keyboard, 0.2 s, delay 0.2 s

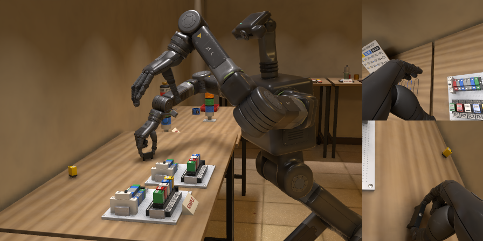R -156 471 1628, 0 100 0, -75 0 -66, 28, tips 15 16 124, 15 73 125, 6 43 70, -10 40 62, -21 39 56. L -70 165 1092, 0 100 0, 97 0 25, 96, tips 15 12 123, 21 -106 124, 4 -106 125, -13 -107 122, -28 -104 102. Base. Camera 502, -1 20 98, 100 3 0

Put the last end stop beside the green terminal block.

R> r5 s1 x15 middle 0 0 -2 ring 0 1 -1 little 0 1 -1
